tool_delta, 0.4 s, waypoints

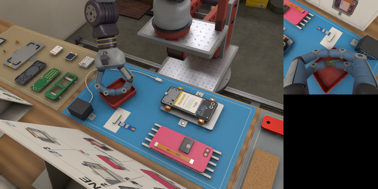R -149 566 489, 4 82 -57, -100 1 -7, 0, tips 18 -9 127, 18 4 125, -18 17 131, -18 -21 130. Camera 1404, -9 76 65, 99 12 0

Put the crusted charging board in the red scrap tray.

R494500509500500500502t500495503i500506503m500495498r500505498
